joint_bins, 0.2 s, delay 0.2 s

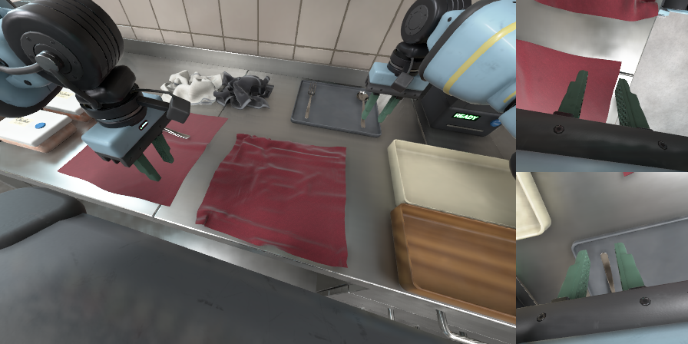R joints 122 9 -86 37 89 -94 27, 682 -151 73, 1 1 -100, -2 100 1, 32. L joints 139 67 -94 137 -74 94 -19, 343 267 106, 1 0 -100, -100 0 -1, 35. Torso joints 380. Base. Head 17 54. Camera 187 22 393, 56 17 -81, 30 -95 0

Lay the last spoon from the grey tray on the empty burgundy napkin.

128 133 128 138 128 128 133 74 129 129 129 130 129 128 129 81 128 166 128 128 128 128
